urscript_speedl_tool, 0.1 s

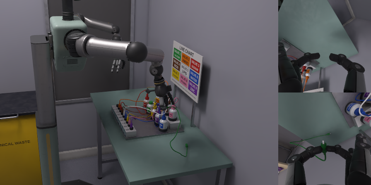R 176 753 1578, 28 95 -10, 31 0 95, 6, tips 0 -14 129, 23 88 141, 0 10 131, -23 77 145. L -115 775 2313, 17 98 -10, 45 1 89, 22, tips 0 21 129, 23 -102 129, 0 -19 131, -23 -100 131. Base. Camera 993, 1 39 92, 100 -3 0

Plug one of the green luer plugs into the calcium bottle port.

speedl(in_tool([0.051, 0.090, -0.073, -0.37, -0.34, -1.07]), a=5) # right
rq_move(255) # right
set_thumb([0.000, 0.000, 0.000]) # right
set_index([0.000, -0.014, -0.003]) # right
set_middle([0.000, 0.011, 0.015]) # right
set_ring([0.000, 0.000, 0.000]) # right
speedl(in_tool([0.000, 0.000, 0.000, 0.00, 0.00, 0.00]), a=5) # left
rq_move(210) # left
set_thumb([0.000, 0.000, 0.000]) # left
set_index([0.000, 0.000, 0.000]) # left
set_middle([0.000, 0.000, 0.000]) # left
set_ring([0.000, 0.000, 0.000]) # left
set_base([0.000, 0.000, 0.00])
